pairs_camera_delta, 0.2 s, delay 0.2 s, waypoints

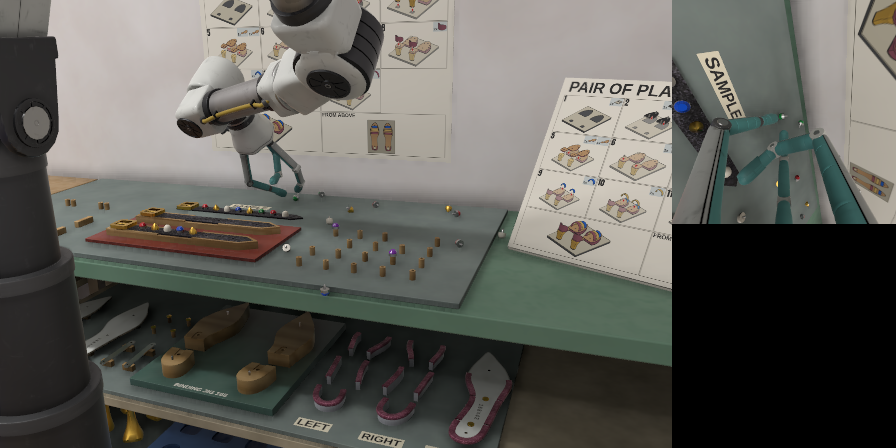R -96 -78 1309, 38 56 73, 80 -60 5, 39, tips 0 -17 200, -38 -22 123, -15 8 199. Base. Camera 361, -3 -95 -30

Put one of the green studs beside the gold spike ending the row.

position x=-8 y=+11 z=-2 rotation rx=+26.6 ry=+18.5 rz=+11.8 thumb thumb_x=+0 thumb_y=+0 thumb_z=-1 index index_x=+0 index_y=+0 index_z=+0 middle middle_x=+1 middle_y=+0 middle_z=+0 | base forward=+0 left=-1 turn_left=+0.0
